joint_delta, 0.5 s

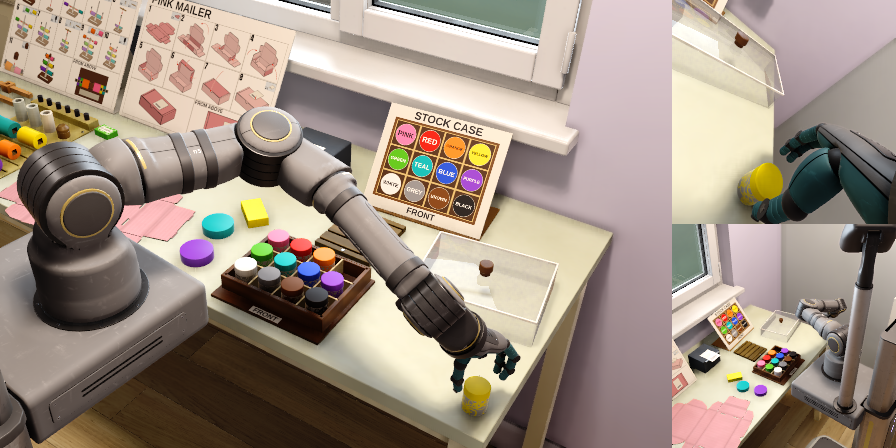R joints 14 88 -69 86 127 64 -91, 393 -421 62, 0 0 -100, 91 -42 0, 59, tips 13 3 104, 18 75 105, 4 75 105. Torso joints 583. Base. Camera -359 -742 894, 64 50 -58, 63 -78 2

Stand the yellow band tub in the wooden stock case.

R508515517487515486488459t500515500i500483500m500483500 B500500500
